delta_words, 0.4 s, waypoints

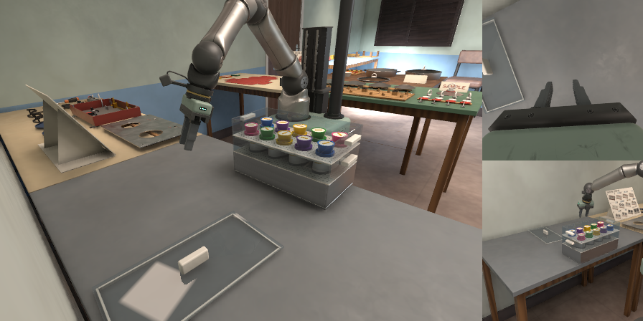R -158 248 640, -33 93 -16, -44 0 90, 40. Base. Camera 405, -2 43 90, 100 4 0

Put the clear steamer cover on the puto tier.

R left 113 down 67 near 89 tipnear 4 ccw 13 tipleft 6 B500500500
